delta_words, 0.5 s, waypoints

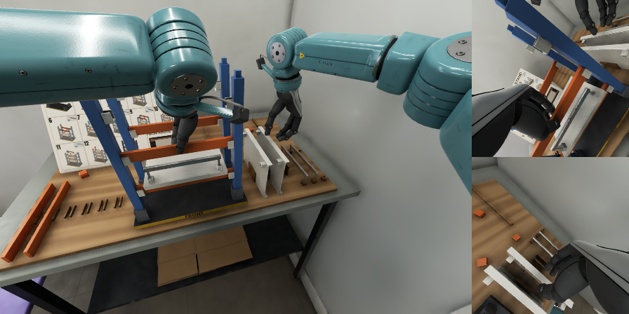R 112 292 487, -43 89 -13, 86 45 24, 27, tips 16 26 124, 22 68 125, 5 68 125. L -118 232 335, -30 95 -2, 14 2 -99, 2, tips 17 -40 122, 23 -58 124, 4 -56 122. Base. Head -16 38. Camera 1278, 0 61 79, 100 0 0

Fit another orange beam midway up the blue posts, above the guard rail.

Rt500500500i500500500 L right 0 open 7t500504500i500497500m500497500
